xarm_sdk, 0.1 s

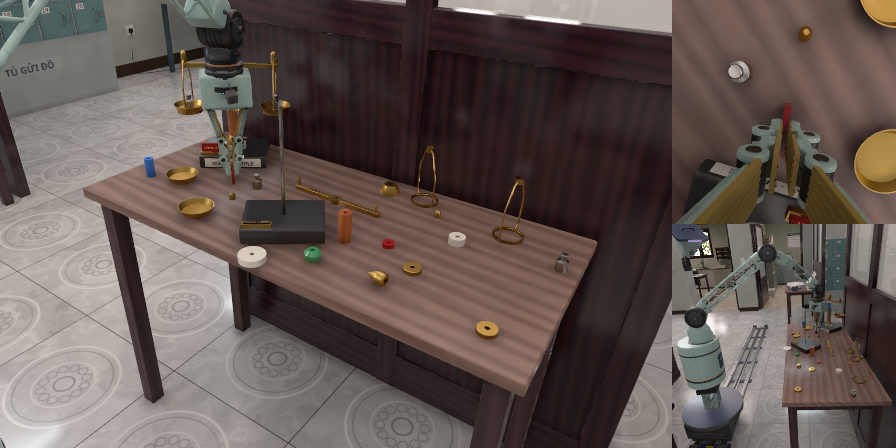R 935 129 799, 0 0 -100, -61 79 0, 5. Base. Camera -106 -638 1365, 79 35 -50, 42 -91 2
arm.set_servo_cartesian([935.3, 128.8, 799.2, 179.9, 0.0, -142.4])
arm.set_gripper_position(24)
base.move(0.0, 0.0, 0.0)

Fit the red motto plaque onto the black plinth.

arm.set_servo_cartesian([934.3, 127.7, 808.2, 179.9, 0.0, -142.4])
arm.set_gripper_position(0)
base.move(0.0, 0.2, 0.0)
